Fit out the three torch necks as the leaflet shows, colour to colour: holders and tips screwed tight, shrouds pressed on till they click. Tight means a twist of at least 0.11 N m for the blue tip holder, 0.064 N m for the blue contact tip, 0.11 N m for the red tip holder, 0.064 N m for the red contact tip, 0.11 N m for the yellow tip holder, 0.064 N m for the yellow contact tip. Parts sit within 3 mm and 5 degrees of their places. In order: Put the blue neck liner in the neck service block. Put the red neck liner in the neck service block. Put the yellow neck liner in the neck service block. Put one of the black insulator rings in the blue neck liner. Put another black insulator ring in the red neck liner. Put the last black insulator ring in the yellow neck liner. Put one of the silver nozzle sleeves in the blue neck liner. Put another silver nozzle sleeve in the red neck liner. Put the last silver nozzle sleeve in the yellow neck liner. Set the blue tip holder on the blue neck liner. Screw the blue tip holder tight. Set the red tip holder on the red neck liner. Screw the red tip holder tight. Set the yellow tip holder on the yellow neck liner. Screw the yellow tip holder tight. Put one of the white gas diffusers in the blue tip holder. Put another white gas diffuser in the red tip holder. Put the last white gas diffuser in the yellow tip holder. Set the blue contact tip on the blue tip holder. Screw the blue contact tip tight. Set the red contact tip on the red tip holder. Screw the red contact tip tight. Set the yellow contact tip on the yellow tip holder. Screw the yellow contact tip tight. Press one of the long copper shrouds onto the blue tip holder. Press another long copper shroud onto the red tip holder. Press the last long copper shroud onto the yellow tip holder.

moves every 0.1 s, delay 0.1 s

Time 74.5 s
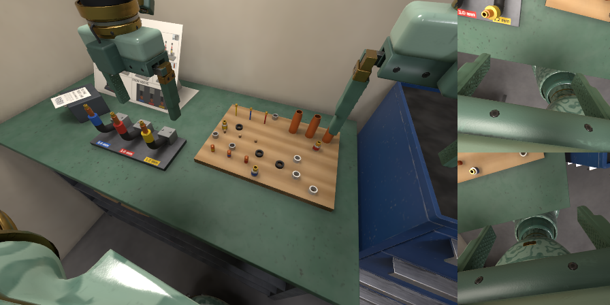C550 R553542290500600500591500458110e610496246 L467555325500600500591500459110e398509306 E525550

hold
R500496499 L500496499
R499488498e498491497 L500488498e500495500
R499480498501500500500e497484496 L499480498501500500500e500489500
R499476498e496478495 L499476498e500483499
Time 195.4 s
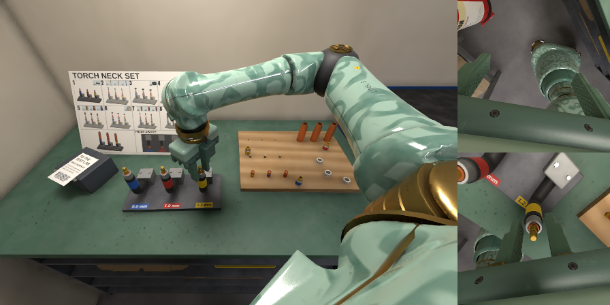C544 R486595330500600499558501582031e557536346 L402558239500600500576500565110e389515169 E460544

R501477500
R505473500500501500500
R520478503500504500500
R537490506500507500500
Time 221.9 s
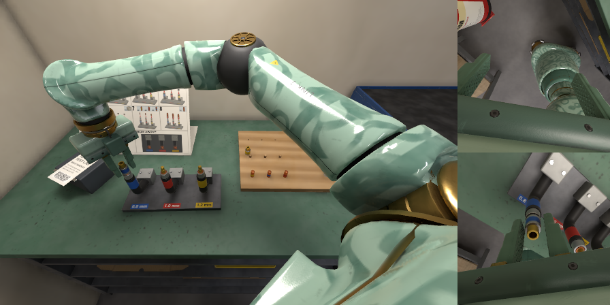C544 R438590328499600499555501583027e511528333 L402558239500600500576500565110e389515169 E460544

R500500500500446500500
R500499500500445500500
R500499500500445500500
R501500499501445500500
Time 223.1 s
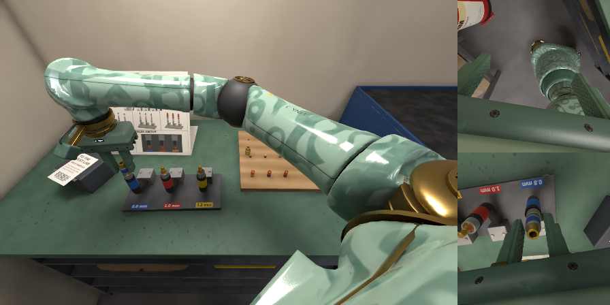C544 R438590328499600499402499479027e511546334 L402557239500600500576500565110e390515169 E460544

R500499499500446500500
R500499500500446500500
R501500500500446500500
R501500499500445500500
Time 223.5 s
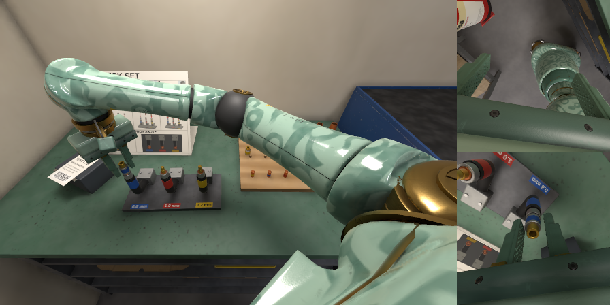C544 R438590328499600499446499416027e510551332 L402557239500600500576500565110e390515169 E460544

R500499499500446500500
R500500499501446500500
R500500500501446500500e498509496
R500500500500449500500
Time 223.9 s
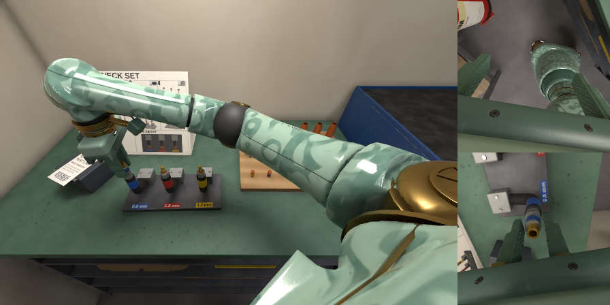C544 R438590328499600499522500402027e509556330 L402557239500600500576500565110e390515169 E460544

R500499500500465500500
R501500500500487500473
R501499500500518500500
R501500500500542500500
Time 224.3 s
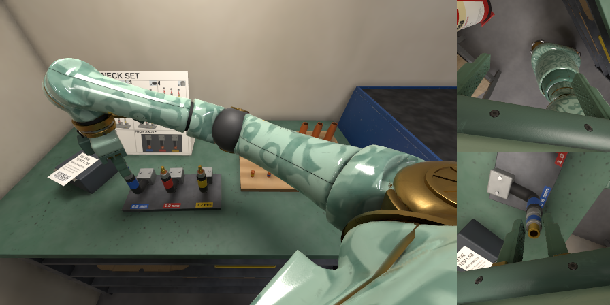C544 R438590328499600499556500417019e508559329 L402557239500600500576500565110e390515169 E460544

R501500500500554500500
R501500500500555500500
R501500499500555500500
R501500499500555500500
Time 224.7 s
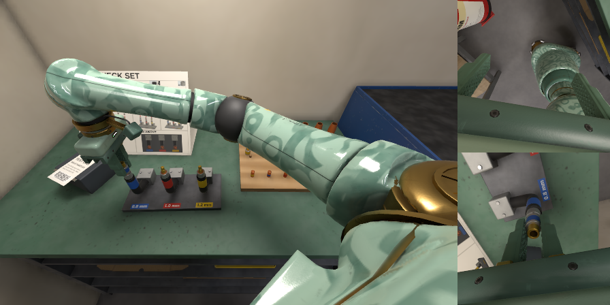C544 R438590328499600499485499401018e509554331 L402557239500600500576500565110e390515169 E460544

R501500499500555500500
R501500499500556500500
R501500499499556500500
R501500498499555500500
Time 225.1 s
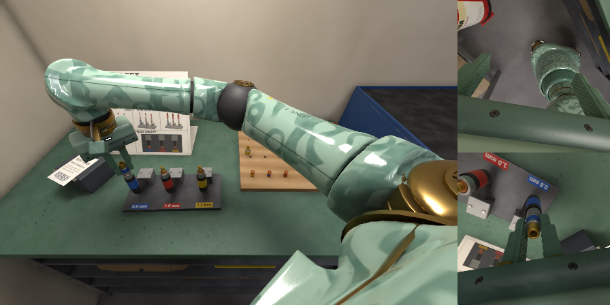C544 R438590328499600500419499442018e511547333 L402557239500600500576500565110e389515169 E460544

R501500498500555500500
R500500498500554500500
R500500498499554500500
R500500498499555500500
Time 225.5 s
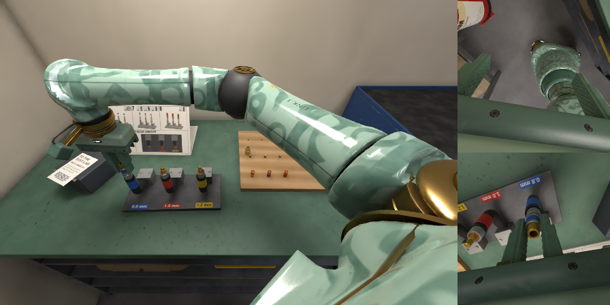C544 R438590328499600500400499507018e511541334 L402557239500600500576500565110e389515169 E460544

R500500498500555500500
R500500498500555500500
R500500499500554500500
R499500499500555501500
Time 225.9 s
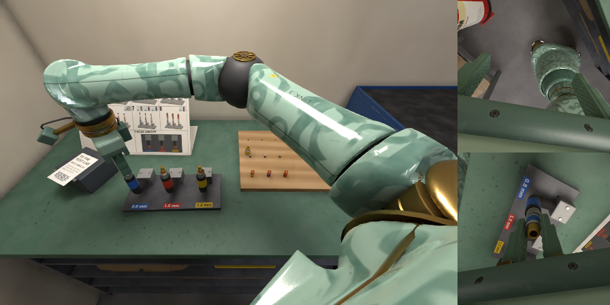C544 R438590328499600500435500576018e511535334 L402557239500600500576500565110e389515169 E460544

R499500499500555501500
R499500499500555500500
R499500499500555500500
R499500500500555501500
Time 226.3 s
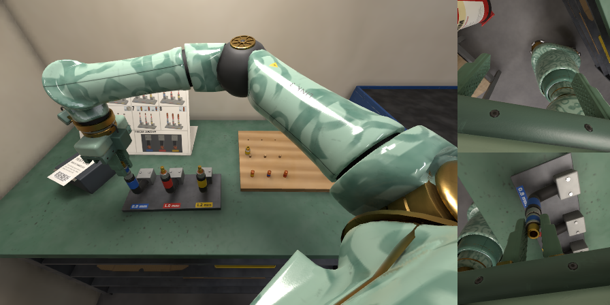C544 R438590328499600499509501600018e511530333 L402557239500600500576500565110e389515169 E460544

R500500500500555501500
R500500500500555500500
R500500500500555500500
R500500501500555500500
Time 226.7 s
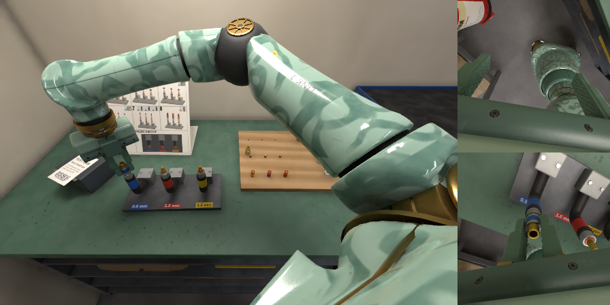C544 R438590328499600499584501555018e511524332 L402557239500600500576500565110e389515169 E460544

R500500501500555500500
R500500501501554500500e498490495
R501500501501555500500
R501500501500551500500
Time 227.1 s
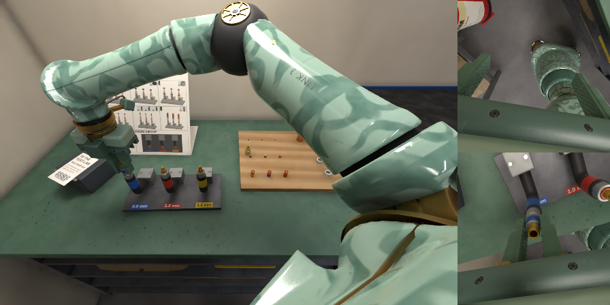C544 R438590328499600499598501479018e510519329 L402558239500600500576500565110e389515169 E460544

R501500501500533499500
hold
R502500501500502500500
hold
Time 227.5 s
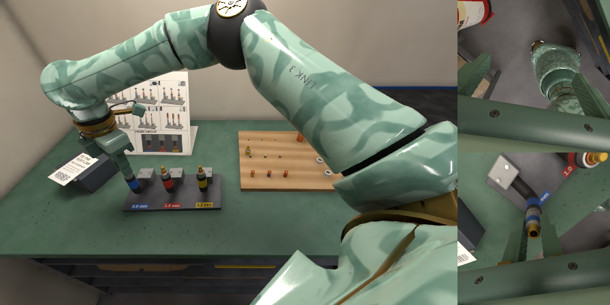C544 R438590328499600499582500443018e509516328 L402558239500600500576500565110e390515169 E460544

hold
R501499500500500500500
hold
hold
hold
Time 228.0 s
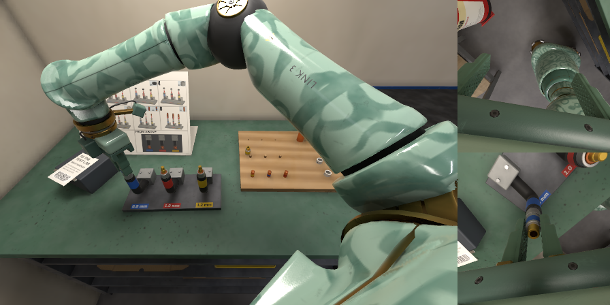C544 R438590328498600499582501442018e509515328 L402558239500600500576500565110e390515169 E460544

R501499500500500500500
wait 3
R501499500500495500510
R501500500501477500509
R501500500501457500500
R501500500500447500500
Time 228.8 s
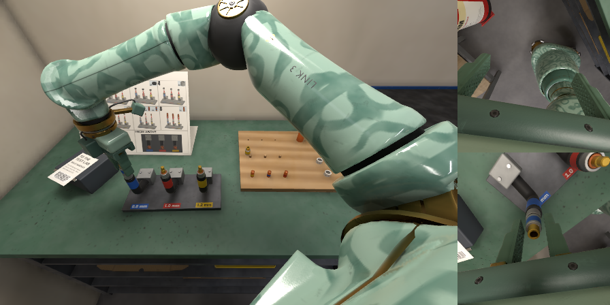C544 R438590328498600499585501447028e509516328 L402558239500600500576500565110e390515169 E460544

R501500500500445500500
R501500500500445500500
R500500499500445500500
R500500500500446500500
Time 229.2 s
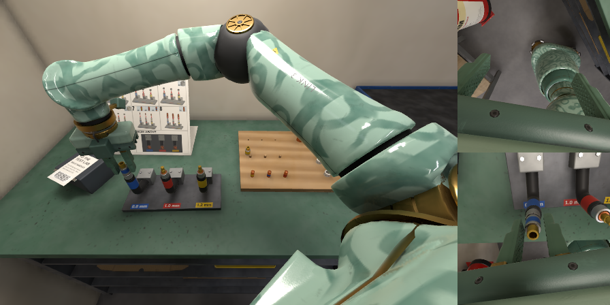C544 R438590328499600499598502519027e511523332 L402558239500600500576500565110e390515169 E460544

R500500500500446500500
R500500500501445500500
R500499499501446500500e500511502
R500499499500446500500
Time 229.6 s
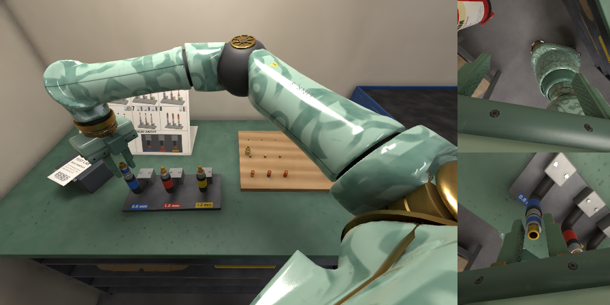C544 R438590328499600499556502583027e511530333 L402558239500600500576500565110e389515169 E460544

R500500499500446500500
R501500500500446500500
R501500500500446500500
R500500500501445500500
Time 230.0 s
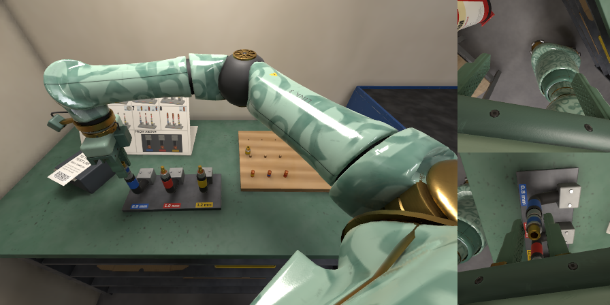C544 R438590328499600499471501596027e512535334 L402557239500600500576500565110e390514169 E460544

R500500499501445500500
R500499499500445500500
R500499500500446500500
R500500500500446500500
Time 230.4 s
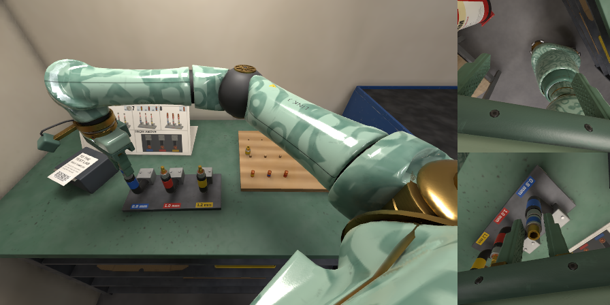C544 R438590328499600499411499547027e511542334 L402557239500600500576500565110e390514169 E460544

R500500499501445500500
R500499499501446500500
R500499499500446500500
R501500500500445500500
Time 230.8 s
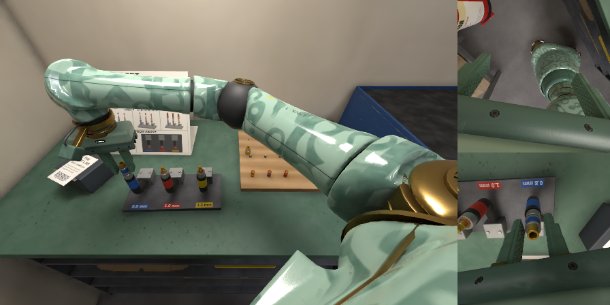C544 R438590328499600499402499480027e511547333 L402557239500600500576500565110e390514169 E460544

R501500500500446500500
R500500500501446500500
R500500500501445500500
R500499499500446500500
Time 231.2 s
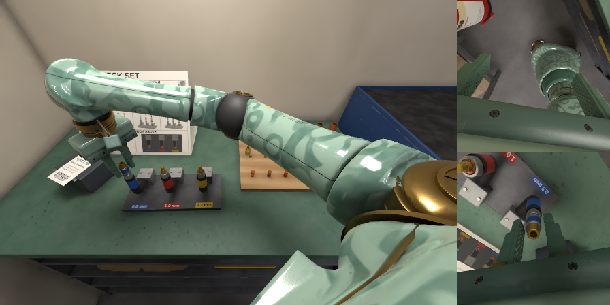C544 R438590328499600499454499411027e510553332 L402557239500600500576500565110e390514169 E460544

R500499499500446500500
R500500500500446500500
R500500500501449500500
R501500500501466500500e496510494
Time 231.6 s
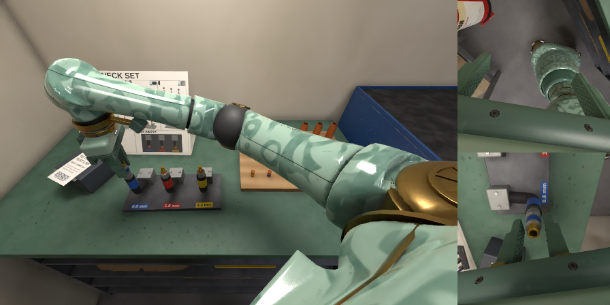C544 R438590328499600499531499405027e508558329 L402557239500600500576500565110e390514169 E460544

R501499500500488500473
R501500499500517500500
R500500500500541500500
R500500500500553500500
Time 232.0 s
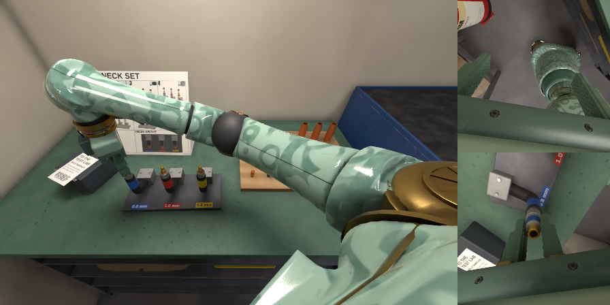C544 R438590328499600499556500417019e508560328 L402558239500600500576500565110e389515169 E460544

R500500500500555500500
R500500499500555500500
R501500499500555500500
R501500499500554500500e503490504
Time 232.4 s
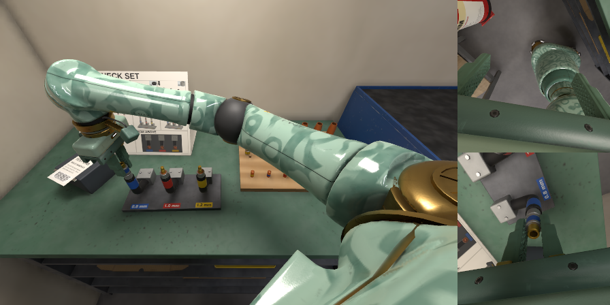C544 R438590328499600499474499403019e509554331 L402558239500600500576500565110e389515169 E460544

R501500499500554500500
R500500499500555500500
R500500499500555500500
R500500499500554500500
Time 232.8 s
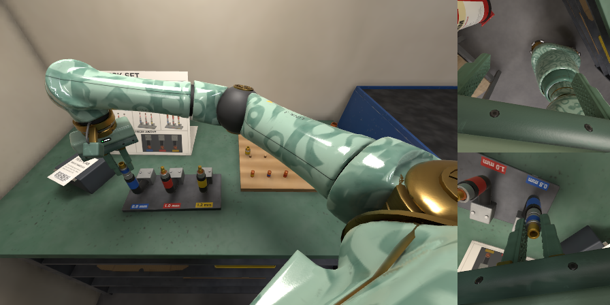C544 R438590328499600500418499442019e510548333 L402557239500600500576500565110e389515169 E460544

R500500499500555500500
R500500499500555501500
R500500499500554501500
R500500499500554500500
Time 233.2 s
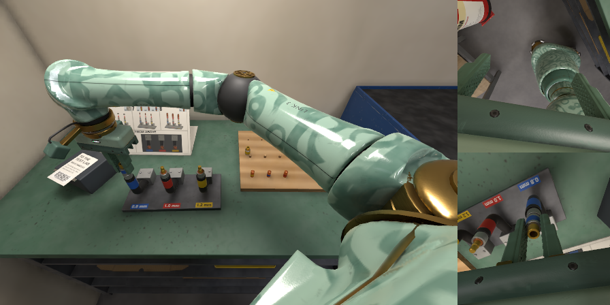C544 R438590328499600500402499518019e511542334 L402557239500600500576500565110e389515169 E460544

R500500499499554500500
R500500499500555501500
R500500499500555500500
R500500499500555500500
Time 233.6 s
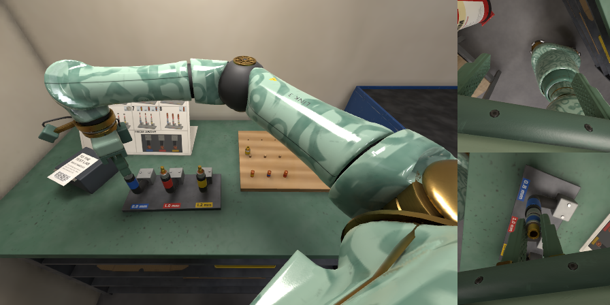C544 R438590328499600499443500582019e511536334 L402557239500600500576500565110e389515169 E460544

R500500499500554500500
R500500499500555500500
R500500500500555500500
R500500500500555500500
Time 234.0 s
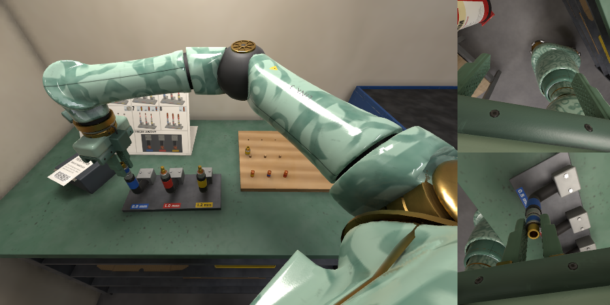C544 R438590328499600500529501596019e511530333 L402557239500600500576500565110e389515169 E460544

R500500500500554500500
R500500500500555500500
R500500500500555500500
R501500500500555500500
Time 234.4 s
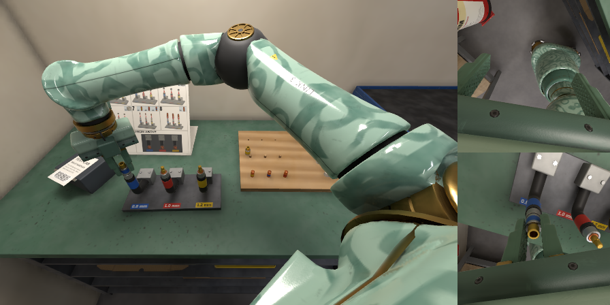C544 R438590328499600499584501555019e511525332 L402557239500600500576500565110e389515169 E460544

R501500500500554500500
R501500500501555500500e496481491
R501500501501551500500
R501500501500532499500
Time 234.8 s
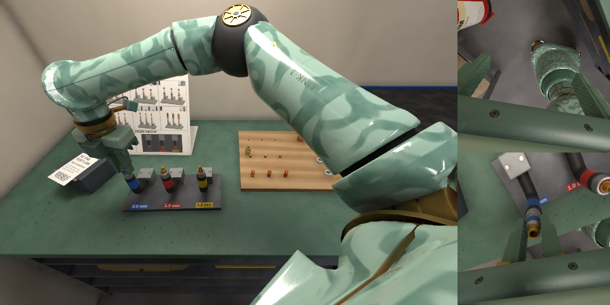C544 R438590328499600499595501469019e510518329 L402557239500600500576500565110e390515169 E460544

R502500501500512499500
R502500500500502500500
hold
hold
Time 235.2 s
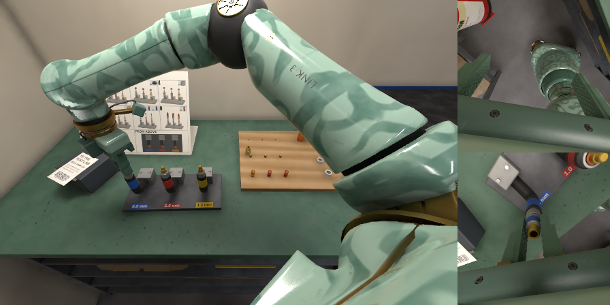C544 R438590328499600499582500443019e509515328 L402557239500600500576500565110e390514169 E460544

R501499500500500500500
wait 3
R501499500500500500500
hold
hold
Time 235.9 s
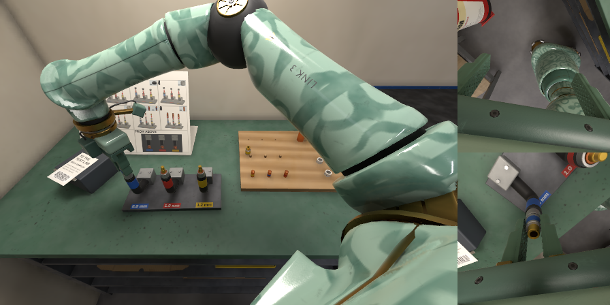C544 R438590328499600499581501442019e509515327 L402557239500600500576500565110e390514169 E460544

hold
R501499500500495500510
R501500500500475500509
R502500500500455500500
R501500500500444500500
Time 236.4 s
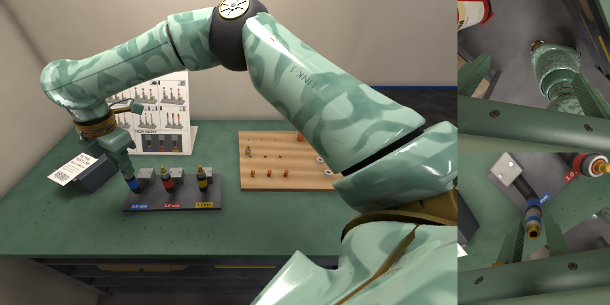C544 R438590328499600499593501462028e509516328 L402557239500600500576500565110e390514169 E460544

R500500500500443500500
R500500500501442500500
R500500499500443500500
R500500499500443500500
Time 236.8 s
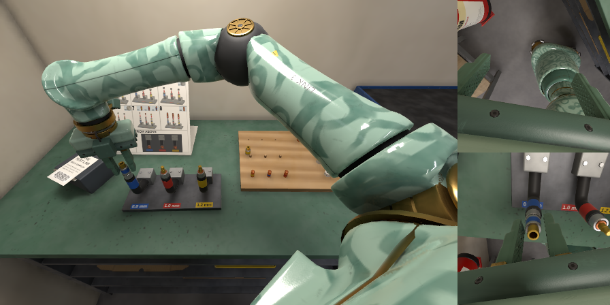C544 R438590328499600499594501533028e511524332 L402557239500600500576500565110e390514169 E460544

R500500500500443500500e503514504
R500500500500442500500
R500499499500442500500
R500499499500443500500
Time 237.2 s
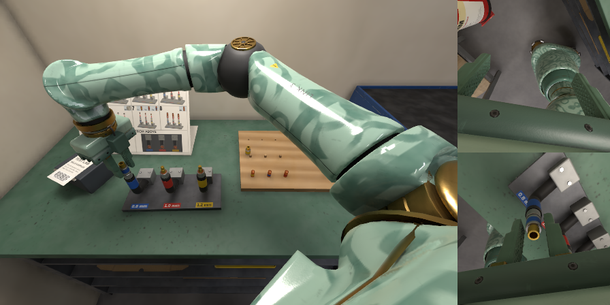C544 R438590328499600499530501595028e511530333 L402557239500600500576500565110e390514169 E460544

R501500500500443500500
R501500500500443500500
R500500500501443500500
R500500499501442500500
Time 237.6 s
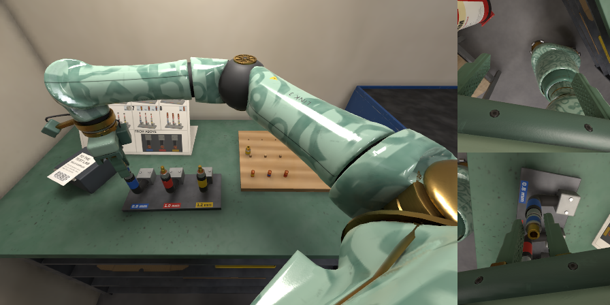C544 R438590328499600499450500586028e512537334 L402557239500600500576500565110e390514169 E460544

R500500499500443500500
R500499500500443500500
R500500500500442500500
R500500499500443500500
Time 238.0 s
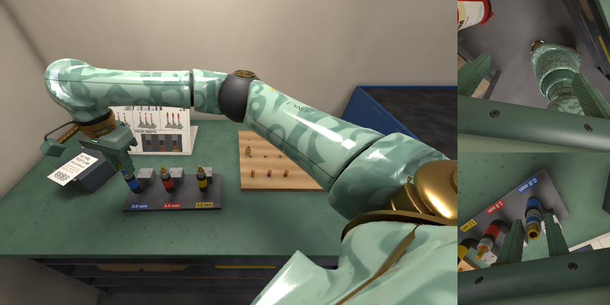C544 R438590328499600499402499521028e511543334 L402557239500600500576500565110e390514169 E460544

R500500499500443500500
R500499499501443500500
R501499500501443500500
R501499500500442500500
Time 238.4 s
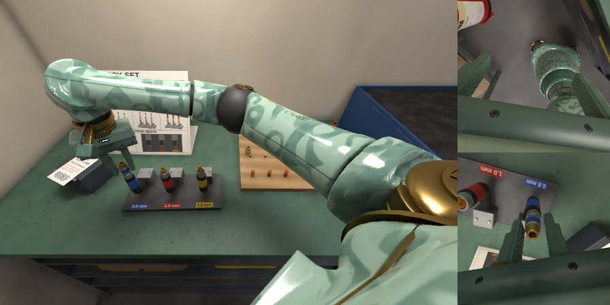C544 R438590328499600499419499442028e510549333 L402557239500600500576500565110e390514169 E460544

R500500500500443500500
R500500499500443500500
R500500499500443500500
R500499500500442500500
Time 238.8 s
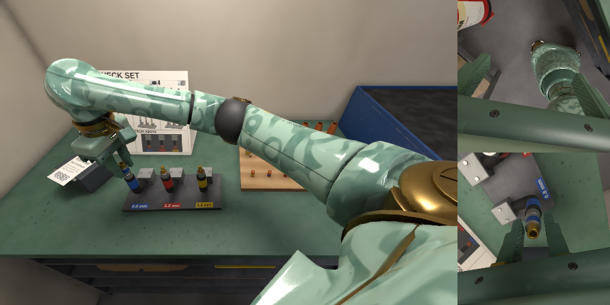C544 R438590328499600499478499403028e509555331 L402557239500600500576500565110e390514169 E460544

R500500500500446500500e498507496
R500500500501464500500
R501500500501487500472
R501499499500518500500
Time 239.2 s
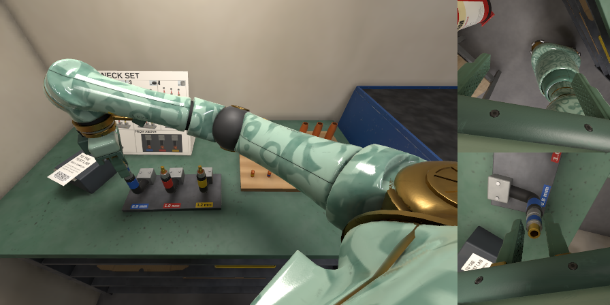C544 R438590328499600499547500412028e508558329 L402557239500600500576500565110e390514169 E460544

R501499500500544500500
R501499500500556500500
R501499500500559500500
R501499499500558500500
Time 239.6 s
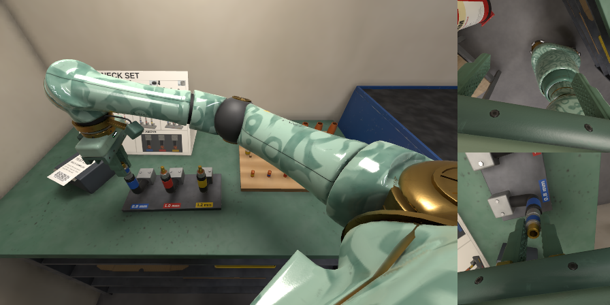C544 R438590328499600499491499400019e509554331 L402557239500600500576500565110e390514169 E460544

R501500499500558500500
R501500499500558500500
R501500499500558500500
R501500498500557500500
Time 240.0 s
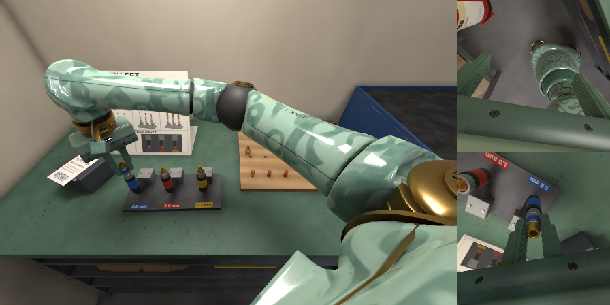C544 R438590328499600499426499433019e510548333 L402557239500600500576500565110e390514169 E460544

R501500498500558500500
R501500498500558500500
R500500498500558500500
R500500498500557501500
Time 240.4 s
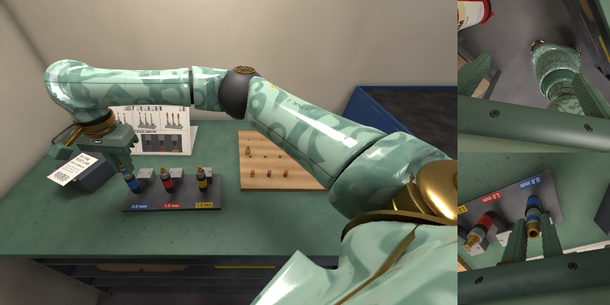C544 R438590328499600500402499520019e511541334 L402557239500600500576500565110e389514169 E460544

R500500498500557501500
R500500498499558500500
R500500498499558500500
R499500499500558500500
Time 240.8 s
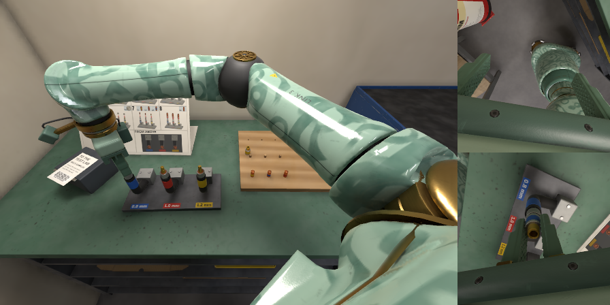C544 R439590328499600499449500586019e512535334 L402557239500600500576500565110e389514169 E460544

R499500499500558500500
R499500499500558501500
R499500500500557501500
R499500500500558500500
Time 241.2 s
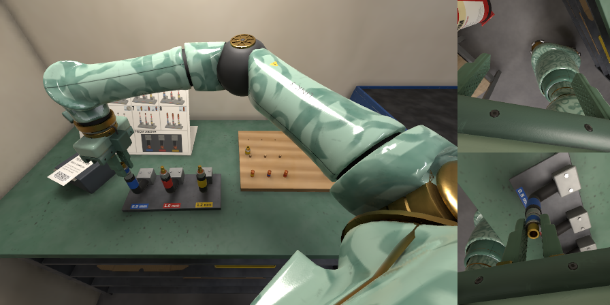C544 R439590328499600499519501598019e511529333 L402557239500600500576500565110e389514169 E460544

R500500500500558500500
R500500500500558500500
R500500501500555500500
R500499501500542500500
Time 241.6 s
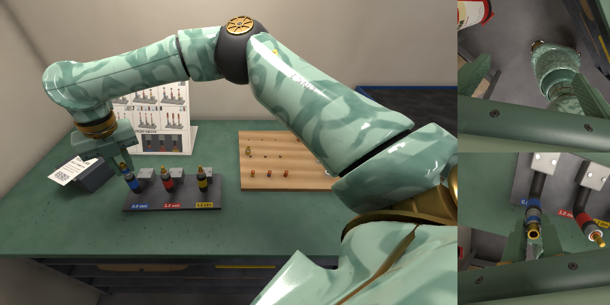C544 R438590328499600499590501543019e511523331 L402557239500600500576500565110e390514169 E460544

R501499500501529500500
R501499500500500500500
hold
hold
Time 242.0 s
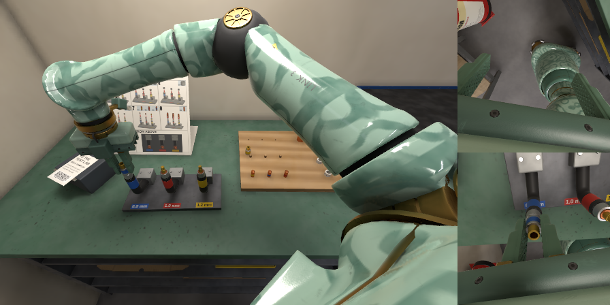C544 R438590328499600499598502520019e510520330 L402557239500600500576500565110e390514169 E460544

hold
hold
R501499500500503500500
R501499500500520500500
R501499500500540500500
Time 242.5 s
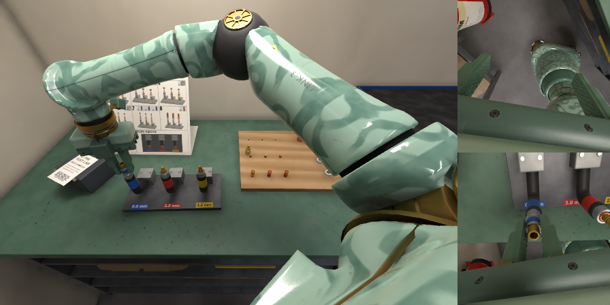C544 R438590328499600499599502517018e510521330 L402557239500600500576500565110e390514169 E460544

R501499500500552499500e498493496
R501499500500550499500
R501499500500532500500
R501499499500513500500
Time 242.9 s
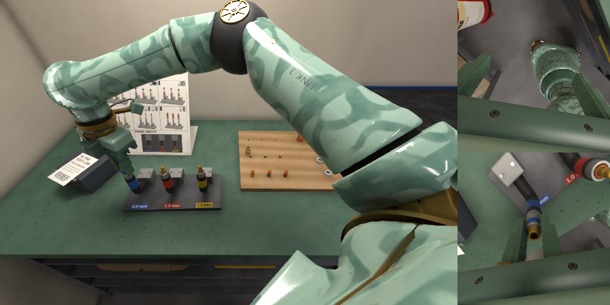C544 R438591328498600499588501452019e509518329 L402557239500600500576500565110e389515169 E460544

hold
hold
R500500499500500500511
hold
